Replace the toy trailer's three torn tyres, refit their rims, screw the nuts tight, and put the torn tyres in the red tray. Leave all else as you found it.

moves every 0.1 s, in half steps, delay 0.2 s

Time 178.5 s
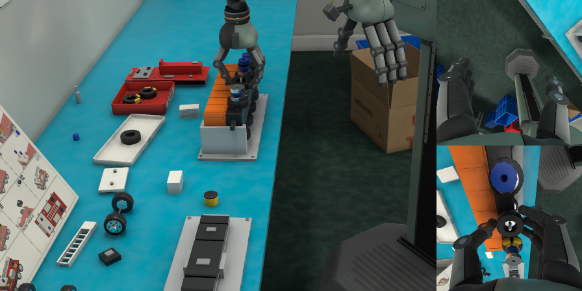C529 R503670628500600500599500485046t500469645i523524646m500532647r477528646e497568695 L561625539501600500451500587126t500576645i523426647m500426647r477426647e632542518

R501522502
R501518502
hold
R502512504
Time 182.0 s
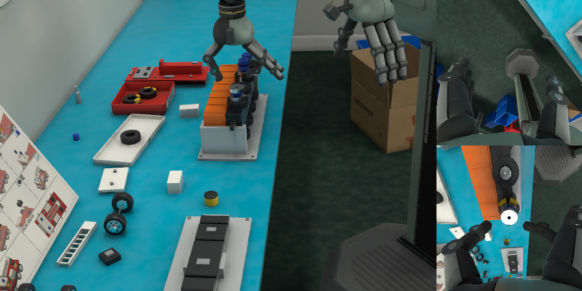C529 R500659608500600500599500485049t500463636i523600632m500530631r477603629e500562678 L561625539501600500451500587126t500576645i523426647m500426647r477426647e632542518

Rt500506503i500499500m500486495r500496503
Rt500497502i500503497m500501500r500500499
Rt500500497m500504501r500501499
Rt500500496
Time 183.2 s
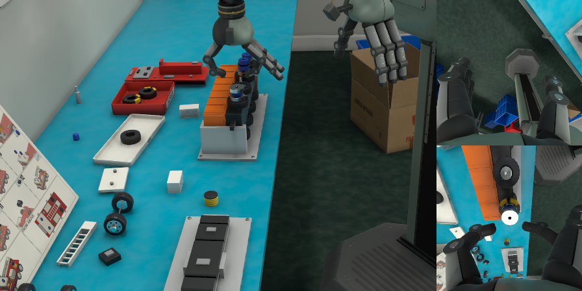C529 R500659608500600500599500485042t500469629i523602630m500528630r477603629e500562678 L561625539501600500451500587126t500576645i523426647m500426647r477426647e632542518

R503532501
R501534502t500503500i500501499m500498500e495514489
R501528502t500506500m500495500
R503518501
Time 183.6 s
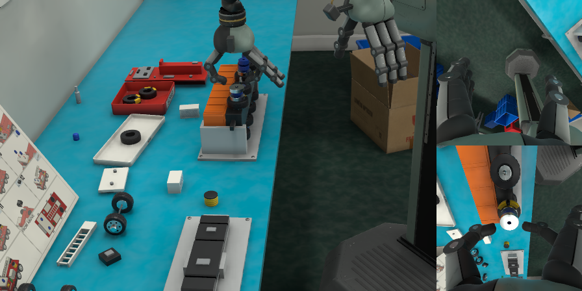C529 R500665608500600500599500485041t500469629i523601630m500528630r477603629e498565676 L561625539501600500451500587126t500576645i523426647m500426647r477426647e632542518

Rm500495500
R501500502t500503500m500496500
Rt500499499m500498499
Rt500502498i500499500m500493497r500496503
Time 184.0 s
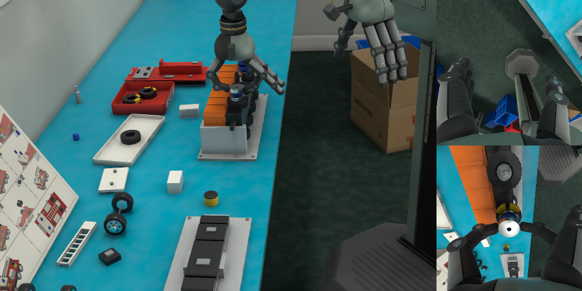C529 R500668608500600500599500485032t500474629i523601631m500523631r477603629e498566676 L561625539501600500451500587126t500576645i523426647m500426647r477426647e632542518

Rt500506496i500496503m500488494r500494505
Rt500508496i500494505m500487494r500494505
Rt500509497i500494504m500487495r500494505
Ri500496503r500494505
Ri500497502r500493505
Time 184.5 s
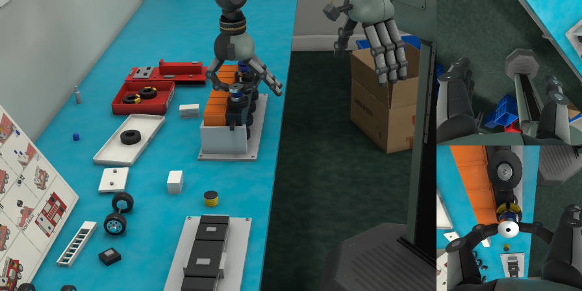C529 R500668608500600500599500485029t500474628i523594637m500521629r477597634e498566676 L561625539501600500451500587126t500576645i523426647m500426647r477426647e632542518

Rt500509497m500487495r500493504
Ri500499500r500493504
R502486504r500493504
R503474505m500486494r500493504
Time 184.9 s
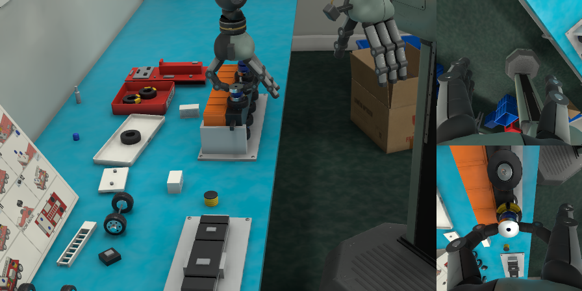C529 R500668608500600500599500485029t500475628i523588641m500521630r477589640e498566676 L561625539501600500451500587126t500576645i523426647m500426647r477426647e632542518

R506476522r500493504
R508486540
R509494556
R510498562
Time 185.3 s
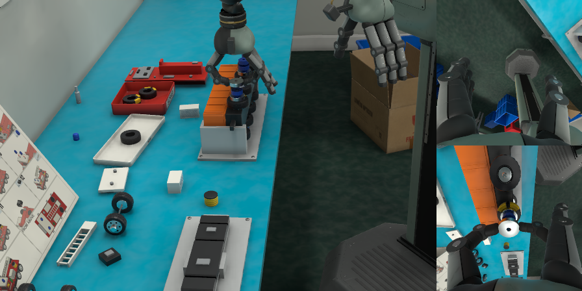C529 R501664611500600500599500485029t500475628i523584643m500521630r477581644e498564681 L561626539501600500451500587126t500576645i523426647m500426647r477426647e632542518

R509502551
R506506537
R502510519
R501512506
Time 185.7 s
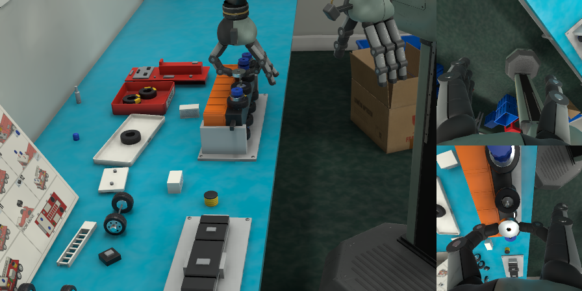C529 R502664622500600500599500485029t500475628i523584643m500521630r477579645e498565691 L561625540501600500451500587126t500576645i523426647m500426647r477426647e632542518

hold
R503502501
hold
hold
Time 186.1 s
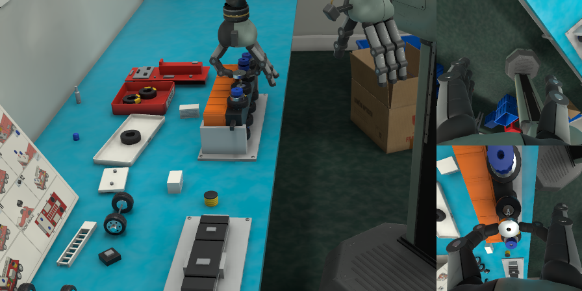C529 R502666623500600500599500485029t500475628i523584643m500521630r477579645e497566691 L561626539501600500451500587126t500576645i523426647m500426647r477426647e632542518

hold
R503500512e503496505
R506504522
R506508522
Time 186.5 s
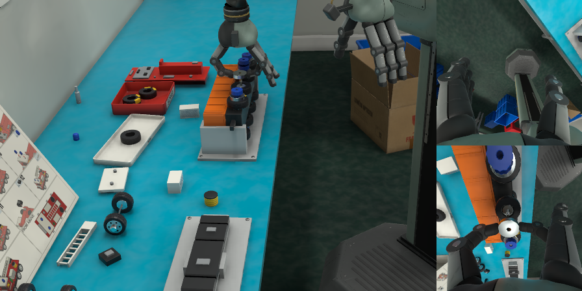C529 R503666624500600500599500485029t500475628i523584643m500521630r477579645e498566692 L561626539501600500451500587126t500576645i523426647m500426647r477426647e632542518

R502512514
R501512506
R501508502
R503504501
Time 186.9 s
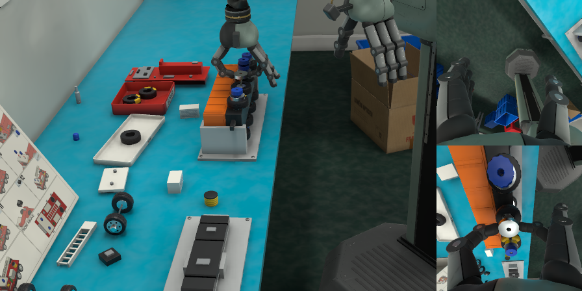C529 R503669627500600500599500485029t500475628i523584643m500521630r477579645e497567694 L561625540501600500451500587126t500576645i523426647m500426647r477426647e632542518

hold
hold
R501498502500498500500
hold
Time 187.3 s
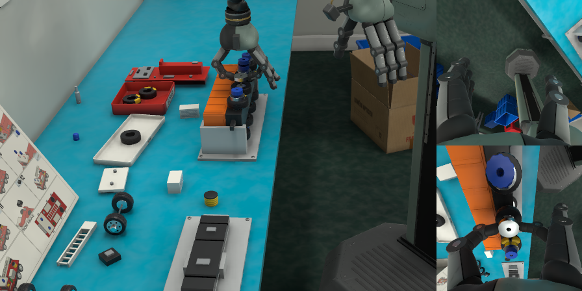C529 R503669627500600500599500485029t500475628i523584643m500521630r477579645e497567694 L561625539501600500451500587126t500576645i523426647m500426647r477426647e632542518

hold
R503506501
R503514501
R501516502
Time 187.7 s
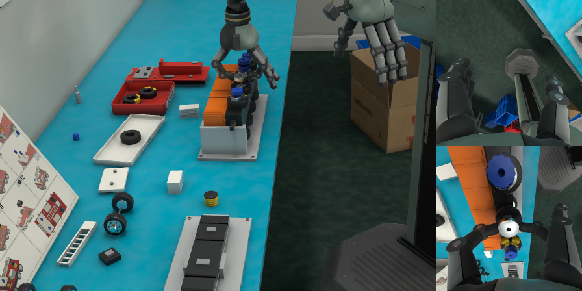C529 R503670627500600500599500486029t500475628i523584643m500521630r477579645e497568694 L561625539501600500451500587126t500576645i523426647m500426647r477426647e632542518

R501514502
hold
hold
hold
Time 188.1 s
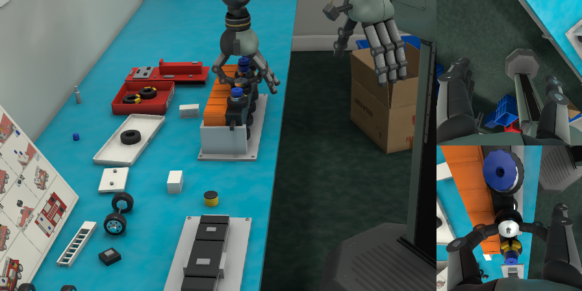C529 R503673627500600500599500486029t500475628i523584643m500521630r477579645e496569693 L561625539501600500451500587126t500576645i523426647m500426647r477426647e632542518

Rt500506498i500504497m500489496
Rt500502499i500502499m500496499
Rt500499500i500501500m500500501
Rm500501500
Rt500499500
R503498501m500501500
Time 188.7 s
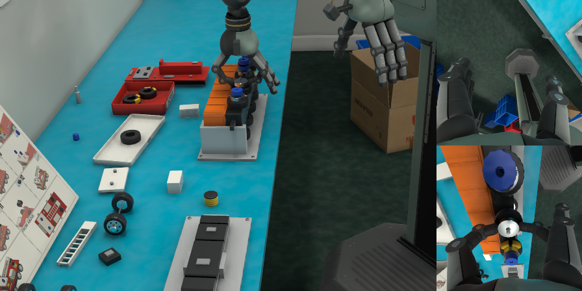C529 R503673627500600500599500486032t500473629i523584643m500522630r477579645e496569693 L561625539501600500451500587126t500576645i523426647m500426647r477426647e632542518

R503488501t500497500i500503498m500504500r500504498
R503476501t500495500i500508495m500507500r500510494
R501466502t500494500i500513491r500514492
R501464502t500498500i500513491r500513491
R503472501i500509492m500501500r500512491
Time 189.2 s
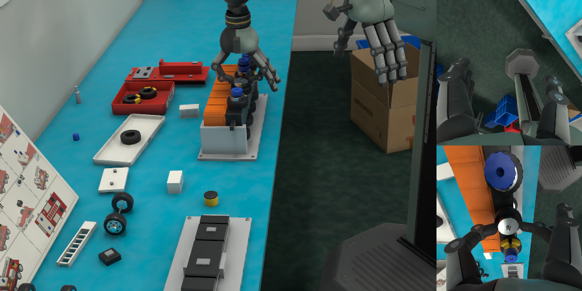C529 R503670627500600500599500486039t500470629i523589640m500527630r477585642e497567695 L561625539501600500451500587126t500576645i523426647m500426647r477426647e632542518

R503482501r500509493
R501492502i500505496r500507494
Ri500504497r500504497
R501498502i500503498r500501499
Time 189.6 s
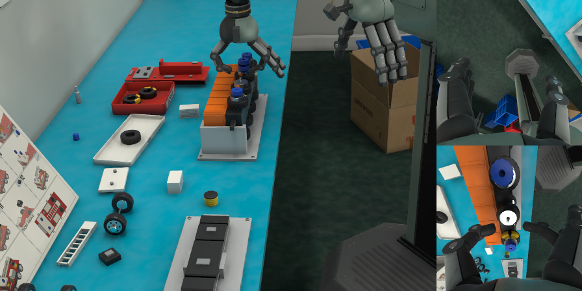C529 R503664627500600500599500486043t500469628i523599632m500529630r477600631e498565695 L561625539501600500451500587126t500576645i523426647m500426647r477426647e632542518

Rr500503497
Rt500500501r500502498
Rt500495507i500496503m500505506r500498502
Rt500484514i500487509m500519514r500490507
Rt500466516i500480513m500534516r500482512
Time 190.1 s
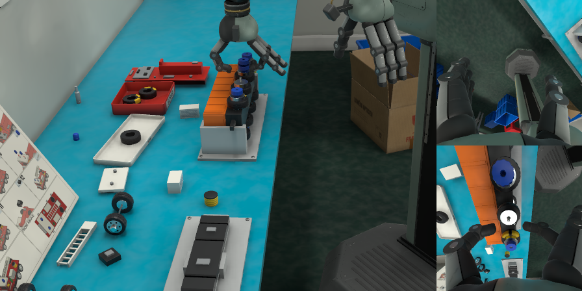C529 R503664627500600500599500486043t500469629i523602629m500530631r477600631e498565696 L561625539501600500451500587126t500576645i523426647m500426647r477426647e632542518

Rt500466511i500477513m500537510r500477513
Rt500470503i500483509
Rm500512499
Rt500491499r500496502
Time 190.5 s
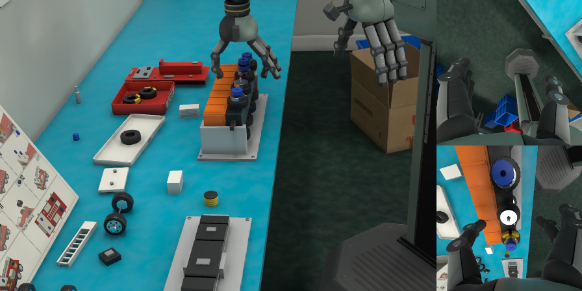C529 R503664627500600500599500486112t500437646i523581643m500567647r477581644e498565696 L561625539501600500451500587126t500576645i523426647m500426647r477426647e632542518

hold
R503496501t500502500i500497500m500498500r500497500
R503486501t500507500i500494500m500494500r500494500e505488497
R501474502t500510500i500491500m500491500r500491500
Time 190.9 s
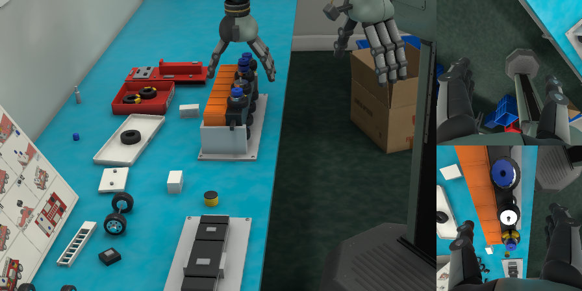C529 R503664627500600500599500486126t500424645i523575646m500573646r477575647e498565696 L561625539501600500451500587126t500576645i523426647m500426647r477426647e632542518

R503466505501496502500t500510500i500490500m500490500r500490500
R503466512501490502500t500509500i500490500m500490500r500490500
R504476522500468500500t500507500i500490500m500490500r500490500
R504488531500444500500t500506499i500489500m500489500r500490499
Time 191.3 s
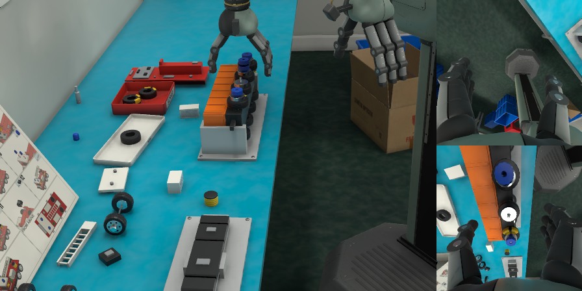C529 R504659628500600500599500488110t500435646i523563647m500563647r477563647e500561697 L561625539501600500451500587126t500576645i523426647m500426647r477426647e632542518

R505494538500434500500t500506499i500489500m500489500r500489500
R507498539500434500500t500506499i500488500m500488500r500489500e509494533
R508500540500434500500t500507500i500488500m500488500r500489500
R506498539500434500500t500508500i500488500m500488500r500489500
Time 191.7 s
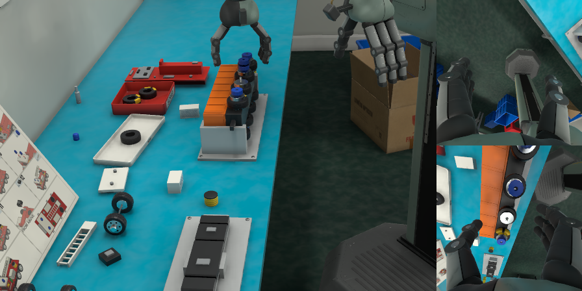C529 R504656634500600500596500529090t500442645i523551647m500550647r477551647e502560705 L561625540501600500451500587126t500576645i523426647m500426647r477426647e632542518

R506498539501434502500t500509500i500488500m500488500r500489500
R506500537501438502500t500510500i500488500m500488500r500488500
R507500528502452499500t500510500i500488500m500488500r500488500e509500523
R504498518502468499500t500510500i500494500m500495500r500488500
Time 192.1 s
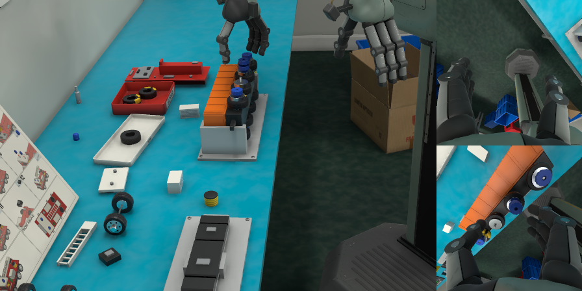C529 R505656643500600500571501571068t500450645i523537647m500536647r477538647e504561714 L561625540501600500451500587126t500576645i523426647m500426647r477426647e632542518

R502498508500484500500t500510500i500495500m500495500r500495500
Rt500511500i500496500m500497500r500495500
Rt500511500m500497500r500498500
Rt500502500i500499500
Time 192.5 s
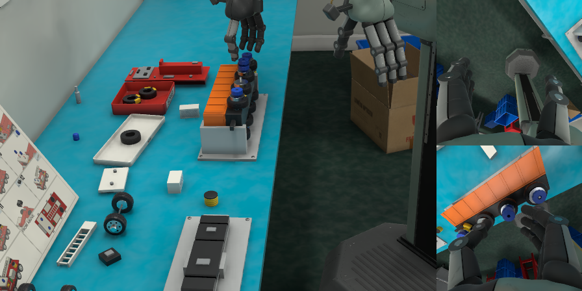C529 R506656646500600500554500584049t500461645i523528647m500528647r477527647e505561716 L561625540501600500451500587126t500576645i523426647m500426647r477426647e632542518

R503498501t500504499i500496499m500496499r500497499
Ri500499500m500499500r500499500
Rt500506500
Rt500505500r500501500
R503500501t500502500i500499500m500499500r500499500
